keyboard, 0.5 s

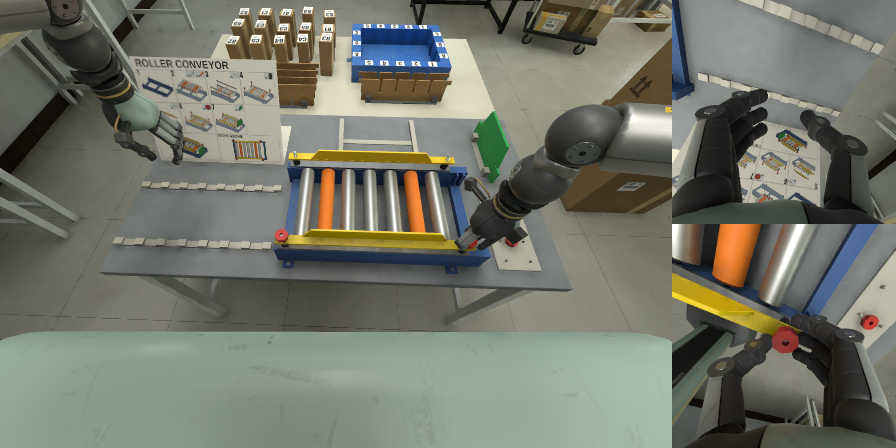R 310 546 269, 0 100 4, 88 -2 48, 25, tips 0 -21 145, 23 17 145, 0 22 147, -23 16 146. L -401 449 447, -1 100 0, -98 -1 -18, 38, tips 0 29 145, 23 -27 147, 0 -27 147, -23 -27 146. Base. Head 0 60. Camera 679, 0 87 50, 100 0 0

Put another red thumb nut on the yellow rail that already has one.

R> d2 w2 e63 j2 x15
